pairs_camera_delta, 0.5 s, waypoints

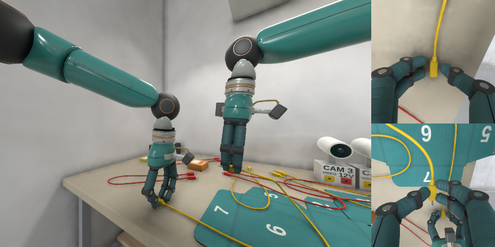R 102 88 271, -9 100 2, -45 -2 -89, 6, tips 0 -13 144, 12 11 146, -12 10 146. L -66 192 322, -7 100 5, -45 1 -89, 21, tips 0 19 145, 12 -18 146, -12 -19 146. Base. Head 7 0. Camera 1061, 0 -100 0

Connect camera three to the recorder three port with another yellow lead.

R: position x=+0 y=+0 z=+0 grip=-6 thumb thumb_x=+0 thumb_y=+19 thumb_z=-10 index index_x=+0 index_y=-14 index_z=-6 middle middle_x=+0 middle_y=-16 middle_z=-7 | L: position x=+0 y=+2 z=+0 rotation rx=+0.1 ry=+0.0 rz=+0.0 grip=+1 thumb thumb_x=+0 thumb_y=+0 thumb_z=+0 index index_x=+0 index_y=+0 index_z=+0 middle middle_x=+0 middle_y=+0 middle_z=+0 | base forward=+0 left=+0 turn_left=+0.0
